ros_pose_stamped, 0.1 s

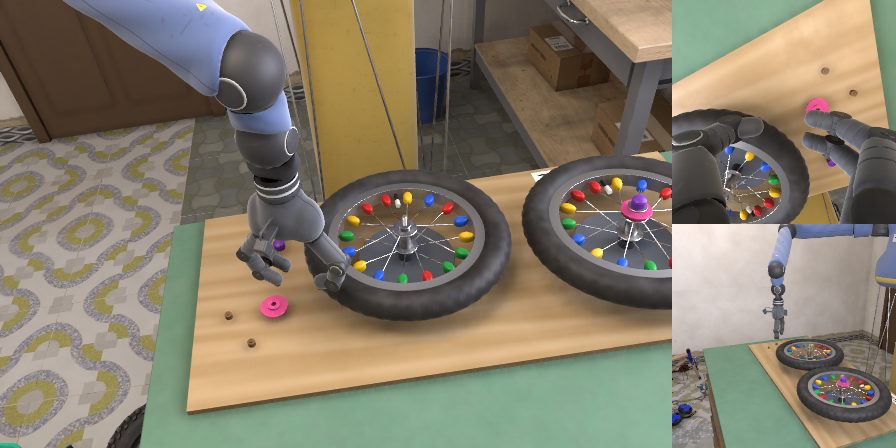R 728 -304 121, 1 1 -100, -57 -82 -1, 48, tips 0 -37 161, 15 33 160, -15 34 160. Camera 1359 -314 789, -74 9 -67, 22 97 -11
pose: {position: {x: 0.7281, y: -0.3045, z: 0.1210}, orientation: {x: -0.953, y: 0.301, z: -0.001, w: 0.005}}
gripper: {position: 0.0476}
thumb: {thumb_x: 0.0000, thumb_y: -0.0365, thumb_z: 0.1615}
index: {index_x: 0.0152, index_y: 0.0334, index_z: 0.1600}
middle: {middle_x: -0.0152, middle_y: 0.0337, middle_z: 0.1597}

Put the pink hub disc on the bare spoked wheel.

pose: {position: {x: 0.7004, y: -0.3371, z: 0.0884}, orientation: {x: -0.933, y: 0.359, z: -0.001, w: 0.005}}
gripper: {position: 0.0480}
thumb: {thumb_x: 0.0000, thumb_y: -0.0365, thumb_z: 0.1588}
index: {index_x: 0.0152, index_y: 0.0343, index_z: 0.1597}
middle: {middle_x: -0.0152, middle_y: 0.0347, middle_z: 0.1597}
